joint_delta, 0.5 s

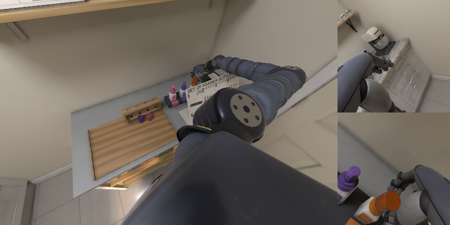R joints 108 115 -124 84 91 -30 -10, 329 -717 175, 9 -4 -100, 92 -37 10, 31, tips 16 23 124, 24 69 126, 7 69 125, -10 43 56, -22 42 51. L joints 46 110 -46 141 44 -56 78, 429 419 391, 32 11 -94, -88 -32 -34, 96, tips 15 12 123, 21 -106 124, 4 -106 125, -13 -107 122, -28 -104 102. Torso joints 855. Base. Head -54 55. Camera 92 -58 705, 34 -46 -82, -81 -59 0

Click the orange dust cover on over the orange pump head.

R498471499472521467498485t501522494i498488497m500490497r500500500l501499500 B500500500 E500500
